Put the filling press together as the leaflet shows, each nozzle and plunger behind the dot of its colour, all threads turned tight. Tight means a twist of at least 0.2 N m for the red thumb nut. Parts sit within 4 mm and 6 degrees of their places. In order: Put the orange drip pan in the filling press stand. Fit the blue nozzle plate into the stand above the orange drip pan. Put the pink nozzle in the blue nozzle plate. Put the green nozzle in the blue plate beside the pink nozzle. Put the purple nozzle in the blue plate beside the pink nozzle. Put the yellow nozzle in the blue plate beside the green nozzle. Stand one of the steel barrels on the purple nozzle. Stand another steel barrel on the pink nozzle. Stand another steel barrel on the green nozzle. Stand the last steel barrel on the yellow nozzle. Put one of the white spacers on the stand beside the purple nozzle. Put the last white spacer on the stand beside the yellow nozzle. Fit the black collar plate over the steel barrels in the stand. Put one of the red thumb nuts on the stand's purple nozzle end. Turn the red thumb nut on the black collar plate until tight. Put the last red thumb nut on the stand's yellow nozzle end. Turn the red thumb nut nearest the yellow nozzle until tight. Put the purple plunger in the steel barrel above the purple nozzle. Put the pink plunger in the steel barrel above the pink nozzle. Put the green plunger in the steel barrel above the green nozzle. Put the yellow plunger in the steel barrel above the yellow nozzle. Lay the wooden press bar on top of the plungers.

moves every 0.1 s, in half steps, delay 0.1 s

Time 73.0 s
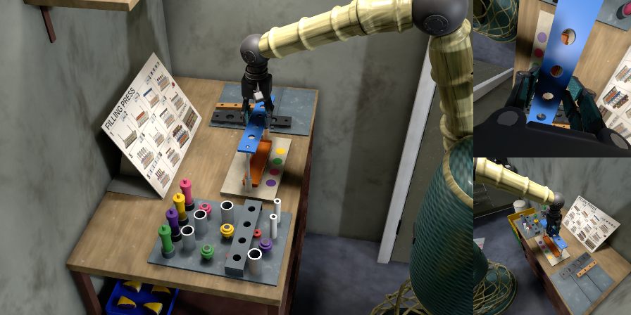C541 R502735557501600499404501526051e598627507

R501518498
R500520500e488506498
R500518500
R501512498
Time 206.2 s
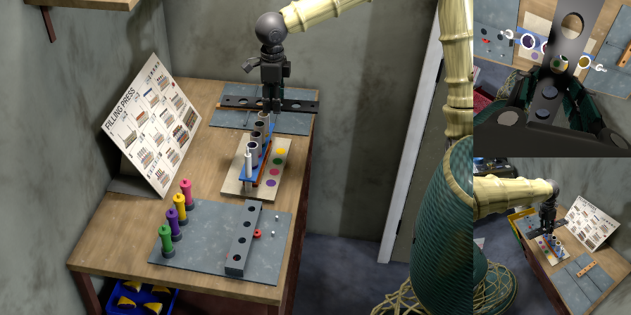C541 R514718554503600499522500598051e626629572

R519498392e497482451
R518512394499502497500e486494475
R517524396e469512515
R515536399496500498500e455526542
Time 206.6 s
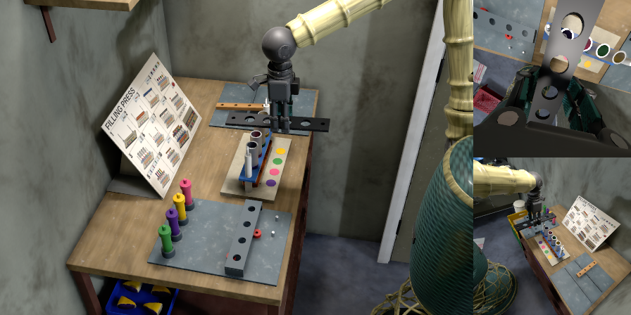C541 R518717528505600499522500597051e625625562

R516540402496500498500e443534547
R517542400e442526524
R517542400496502498500e452508484
R518542398e459496453
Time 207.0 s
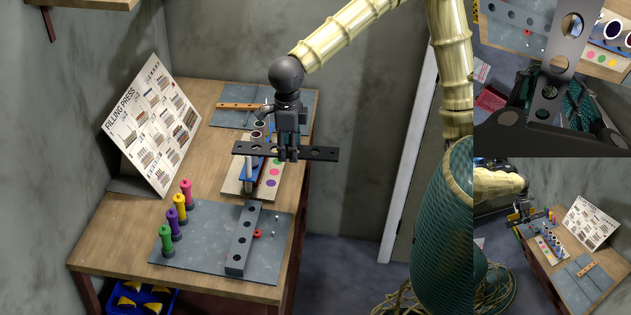C541 R522724509506600499523500597051e614630567

R518544398496500498500
R517544400
R516542402498500499500
R516542402499500497500e458500434
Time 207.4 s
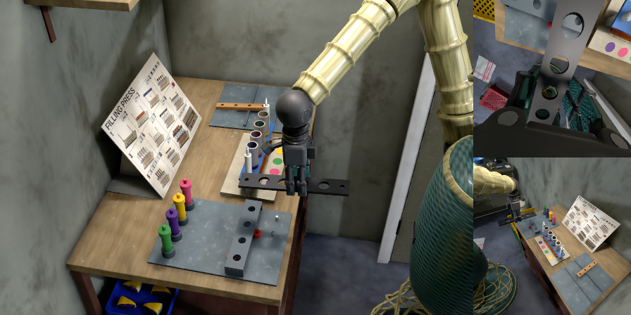C541 R526735484508600498523501597051e606628554

R516546402e455504435
R513556407496502498500e455506431
R514564414e454510433
R512576434e451516440
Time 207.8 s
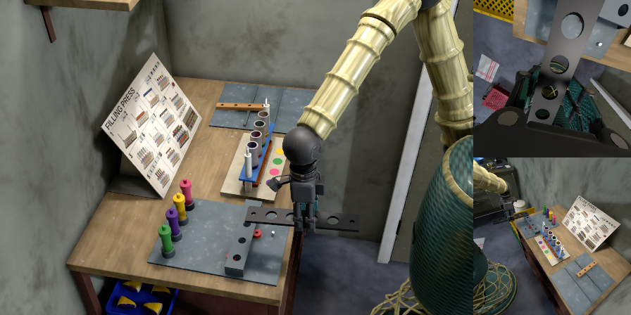C541 R529746463510600498524500597051e597628538

R508586455e451520447
R504578475e457520461
R501562489
R499540497
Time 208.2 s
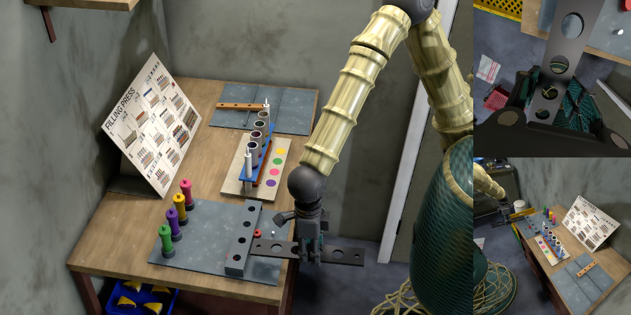C541 R532763452510599497524501597051e587632526

R500526500500500500500
hold
R500502500
hold
